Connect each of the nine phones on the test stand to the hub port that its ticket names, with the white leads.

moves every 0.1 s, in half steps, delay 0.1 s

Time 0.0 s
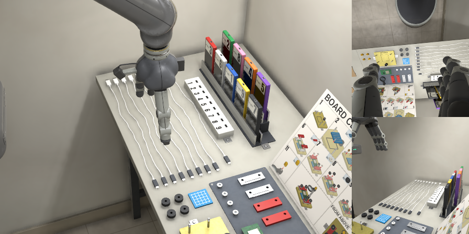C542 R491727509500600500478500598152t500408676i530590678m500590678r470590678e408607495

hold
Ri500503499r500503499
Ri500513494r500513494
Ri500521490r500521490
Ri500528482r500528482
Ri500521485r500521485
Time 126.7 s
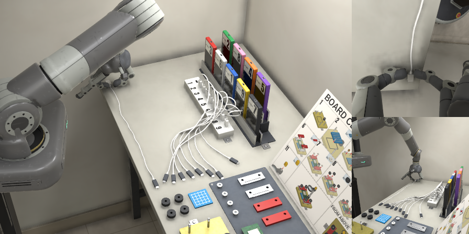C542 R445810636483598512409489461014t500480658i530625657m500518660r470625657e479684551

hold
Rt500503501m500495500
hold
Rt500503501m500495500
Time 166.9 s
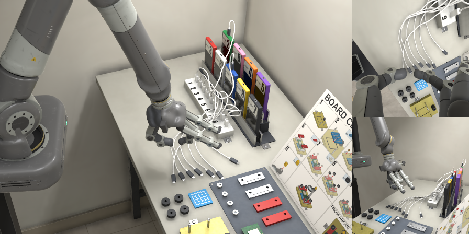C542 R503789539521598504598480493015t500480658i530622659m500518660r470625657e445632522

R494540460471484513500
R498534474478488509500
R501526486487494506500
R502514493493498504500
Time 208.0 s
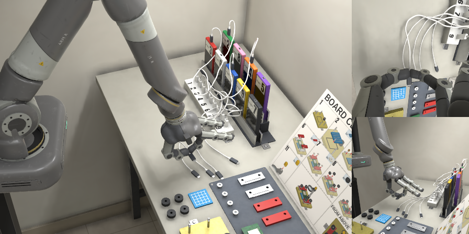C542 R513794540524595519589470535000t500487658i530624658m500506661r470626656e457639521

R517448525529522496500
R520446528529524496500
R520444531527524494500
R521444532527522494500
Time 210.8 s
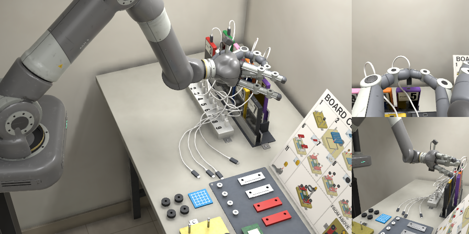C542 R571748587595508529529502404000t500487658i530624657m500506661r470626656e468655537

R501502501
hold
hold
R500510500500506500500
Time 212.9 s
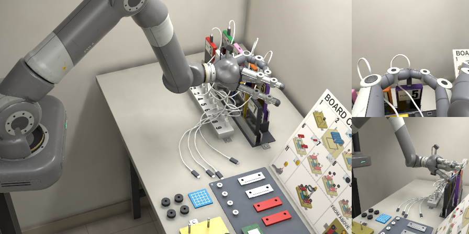C542 R572753588597506524524503403000t500487658i530624657m500506661r470626656e471661541

R488530495
R490534495
hold
hold
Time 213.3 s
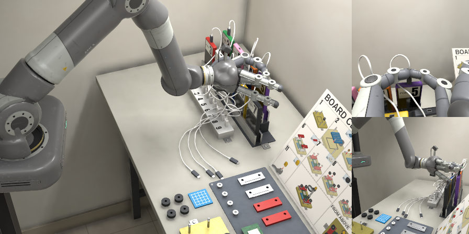C542 R571754588597505524524503403000t500487658i530625657m500506661r470626656e472662541

R494512497t500496499i500501499m500505497r500499501
R496500498t500492499m500515498
R497496500t500490500m500517498
R496494498t500491500
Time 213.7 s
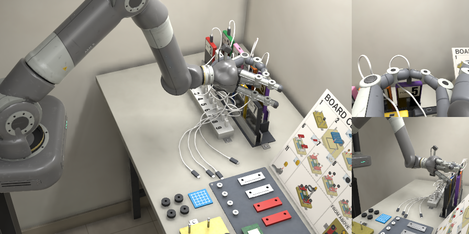C542 R571754587597507524524503403000t500485657i530624658m500509659r470625656e471661541

R489496497t500497501m500503501
R483498493t500501500m500498501
R486500494m500496501
hold
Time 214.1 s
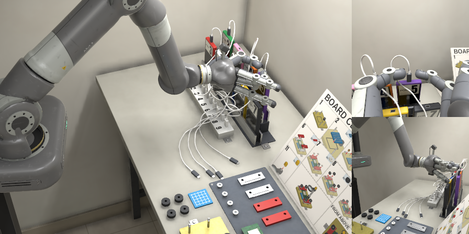C542 R568754587597507524524503403019t500478658i530624658m500520660r470625657e470660540

hold
hold
R478494490e489490502
R454490479e479476497
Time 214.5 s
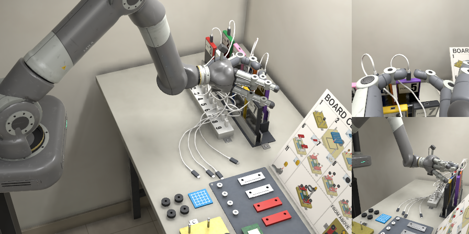C542 R568754586597507524524503403015t500480658i530624658m500518660r470625657e470660540

R434492468496496501500e477468489
R430496461493490504500e477464480
R443500460486484505500
R455504465480478507500
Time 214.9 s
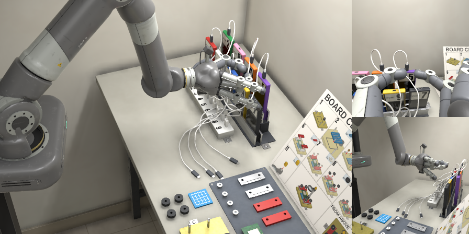C542 R555752580596509527527501404015t500480658i530624658m500518660r470625657e465653538

R463506471477474510500
R469508471475474509500
R473508476475474509500
R477510478475474509500
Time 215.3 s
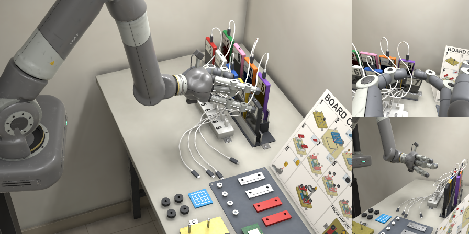C542 R546754574589521541544487411015t500480658i530624658m500518660r470625657e460645530

R479512476475474509500
R481514476475474509500
R484514477474474507500
R484516477474474507500
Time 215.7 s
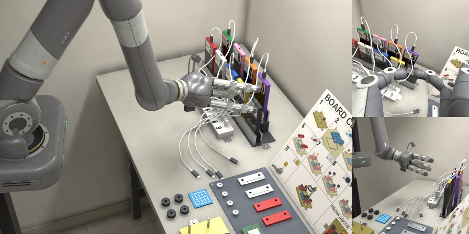C542 R540757569578535553562475425015t500480658i530624658m500518660r470625657e456639523

R484520477474474507500
R484522477474474507500
R486524475473474506500
R483526472473476506500
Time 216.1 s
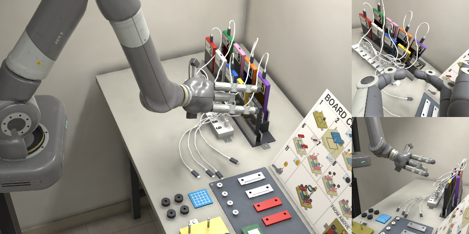C542 R537761564565549558576465445015t500480658i530624658m500518660r470625657e454636519

R480528472473476506500
R482528471474476504500e494498500
R480530469471476504500
R479532471471478504500
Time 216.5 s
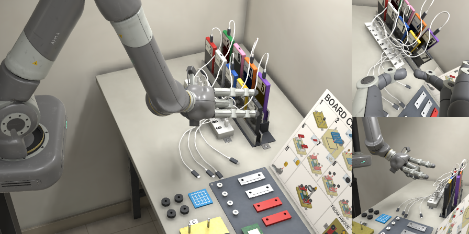C542 R532768557552563558585458468015t500480658i530624658m500518660r470625657e453636517

R479532468471478504500
R479536468471478504500
R479536468471478504500
R479534471470478506500
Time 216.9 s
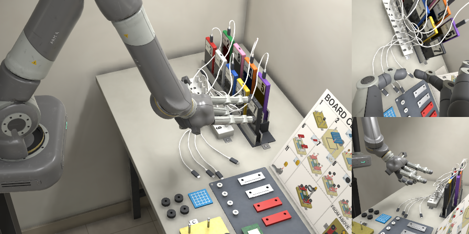C542 R527776550541576551590456493015t500480658i530624658m500518660r470625657e453636518

R479534471470480506500
R479534471471480504500
R480534475470478503500
R481532476469480504500
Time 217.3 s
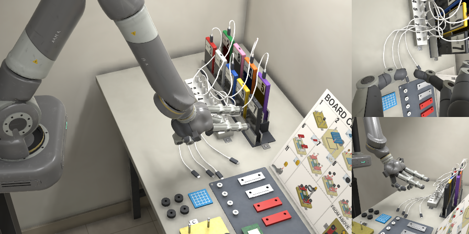C542 R522784543531587539590461517015t500480658i530624658m500518660r470625657e454637520

R483532478469480504500
R484530479469480504500
R487528482469482504500
R491526487469482504500
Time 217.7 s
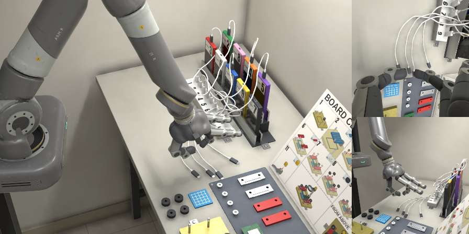C542 R518791538523595522586470540015t500480658i530624658m500518660r470625657e454639528

R492526491470480506500
R495524494470482506500
R496520496476486503500
R497516500483490502500
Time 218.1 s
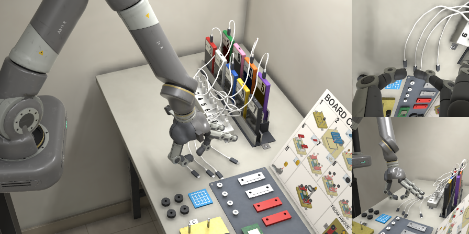C542 R517796535518598503580484558015t500480658i530624658m500518660r470625657e451646544

R499510499
hold
hold
hold
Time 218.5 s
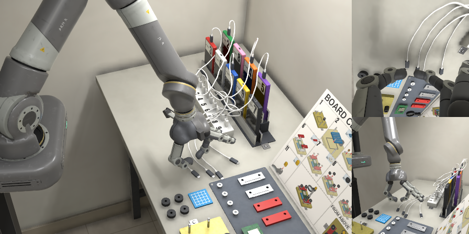C542 R517799534517599496578489562015t500480658i530624658m500518660r470625657e450649551

R488534505
R480566507
R486562505
R493538501
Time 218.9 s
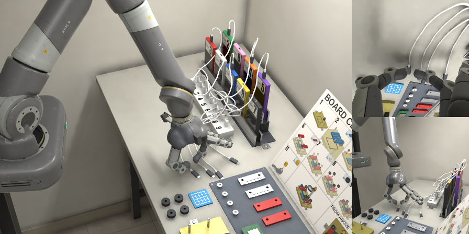C542 R514806535517599496578490562015t500480658i530624658m500518660r470625657e454653551

R497516500
hold
hold
Rt500501501i500501499m500496500
Rt500502501m500495500
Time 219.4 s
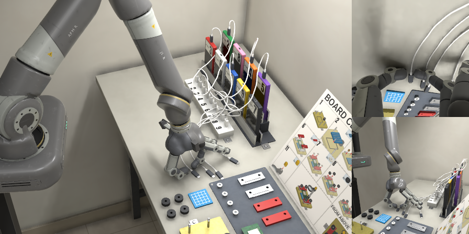C542 R513811535517599496578490562014t500481657i530624658m500518660r470625657e458655550

Rm500495500
Rt500503501m500495500
Rt500503501m500495500
Rt500503501m500495500
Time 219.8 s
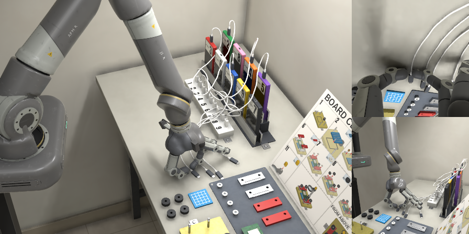C542 R513811535516599496578490562007t500483657i530623659m500513660r470625657e458655550

Rt500503501m500495500
Rt500503501m500497500
Rt500504501
Rt500502498i500501499m500494496r500499501
